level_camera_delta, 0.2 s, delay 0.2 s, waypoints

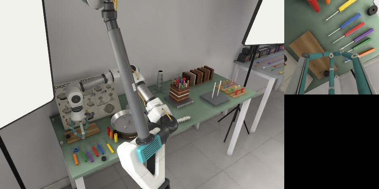R -358 864 914, 0 100 0, -52 0 -85, 11, tips 0 -13 199, 9 6 199, -10 6 199. Base. Camera 907, 0 52 85, 100 -1 0

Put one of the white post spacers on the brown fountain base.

R526451509499501500489t500508498i491495497m509494496 B500500500
